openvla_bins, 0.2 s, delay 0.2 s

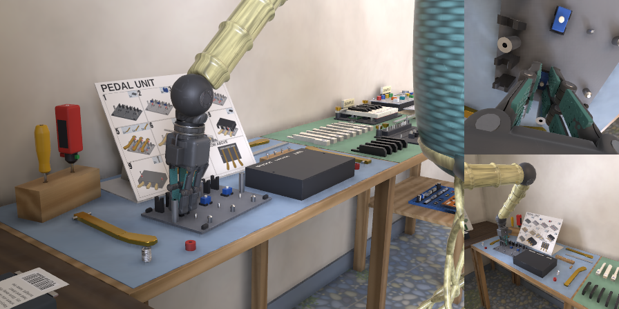R -104 102 1167, -10 96 26, 80 23 -55, 13. Camera 432, 0 -97 -26

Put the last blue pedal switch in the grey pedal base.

128 129 129 126 130 122 20
